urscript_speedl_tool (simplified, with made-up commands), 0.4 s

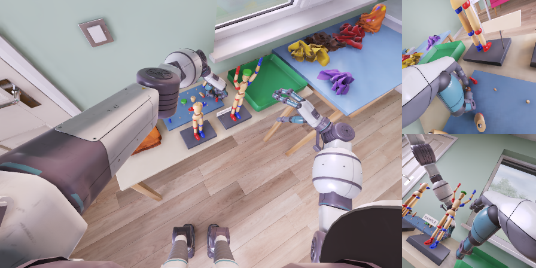R 357 611 466, -66 50 56, -38 -87 33, 119, tips 21 -14 152, 30 130 154, 6 130 154. L 90 773 669, 0 100 1, -98 0 18, 10, tips 24 -36 133, 26 -80 135, 9 -54 93. Base. Camera 1507, 0 88 47, 100 0 0

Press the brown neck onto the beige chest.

right: speedl(in_tool([0.000, 0.000, 0.000, 0.00, 0.00, 0.00]), a=5)
right: rq_move(0)
right: set_thumb([0.000, 0.000, 0.000])
right: set_index([0.000, 0.000, 0.000])
right: set_middle([0.000, 0.000, 0.000])
left: speedl(in_tool([0.000, 0.000, 0.000, 0.00, 0.00, 0.00]), a=5)
left: rq_move(239)
left: set_thumb([0.000, -0.008, 0.000])
left: set_index([0.000, 0.005, 0.000])
left: set_middle([0.000, 0.000, 0.000])
set_base([0.000, 0.000, 0.000])
